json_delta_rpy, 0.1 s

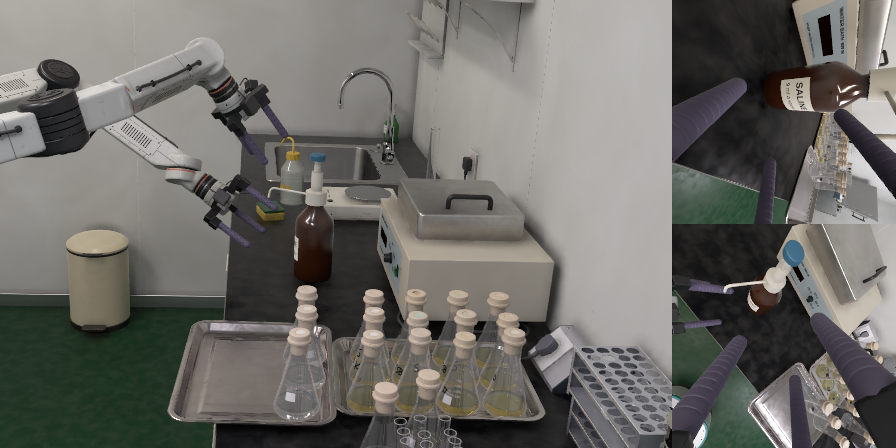R 800 228 1159, 57 18 -80, 76 24 60, 87. L 795 390 911, 81 -30 -50, 47 -17 87, 116. Camera 760 -1649 1643, 10 94 -33, 99 -9 5

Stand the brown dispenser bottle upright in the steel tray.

{"left": {"position": {"x": 3.8, "y": -1.1, "z": -0.7}}}
